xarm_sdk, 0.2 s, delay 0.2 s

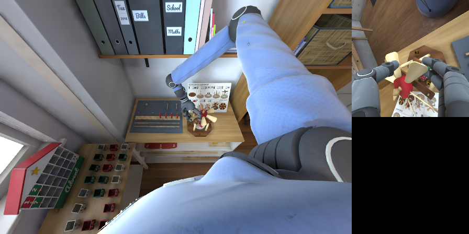R 572 -391 213, -45 -33 -83, 67 49 -56, 56, tips 0 -40 177, 15 38 178, -15 38 178. Base. Head -23 53. Camera 126 -36 974, 55 -23 -80, -39 -92 0
arm.set_servo_cartesian([572.3, -391.1, 213.2, -146.1, 0.0, 126.1])
arm.set_gripper_position(312)
arm.move_thumb(0.0, -40.1, 176.6)
arm.move_index(15.2, 38.3, 178.0)
arm.move_middle(-15.2, 38.3, 178.1)
base.move(0.0, 0.0, 0.0)
head.move(-23.1, 53.1)

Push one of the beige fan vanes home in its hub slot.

arm.set_servo_cartesian([580.1, -381.8, 225.4, -146.1, 0.0, 126.0])
arm.set_gripper_position(314)
arm.move_thumb(0.0, -40.4, 176.6)
arm.move_index(15.2, 38.4, 178.5)
arm.move_middle(-15.2, 38.6, 178.1)
head.move(-23.0, 53.0)
